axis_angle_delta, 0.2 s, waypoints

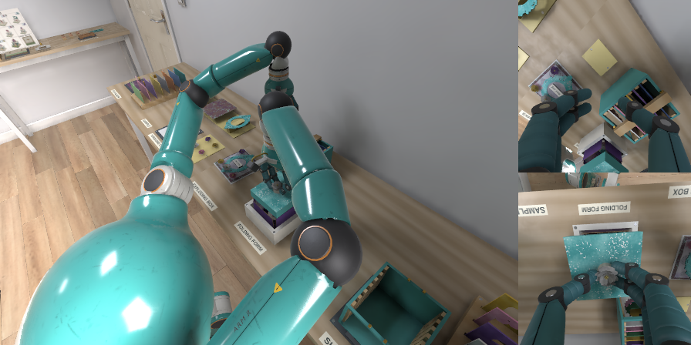R 392 175 144, 0 0 -100, -40 92 0, 17, tips 0 -17 145, 12 17 147, -12 16 146. L 482 438 174, 0 0 -100, 93 -37 0, 37, tips 0 28 146, 12 -26 147, -12 -26 146. Base. Camera 258 -267 655, 13 70 -70, 96 -25 -7

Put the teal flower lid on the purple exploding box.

right position: -0.1 0.5 -0.3; rotation: 0.86 -0.50 -0.12 0.4; gripper: 0.2; thumb: 0.0 1.1 -0.4; index: 0.0 -1.0 -0.3; middle: 0.0 -0.9 -0.3
left position: 0.0 0.0 0.0; gripper: 3.7; thumb: 0.0 0.0 0.0; index: 0.0 0.0 0.0; middle: 0.0 0.0 0.0
base: 0.0 0.0 0.0
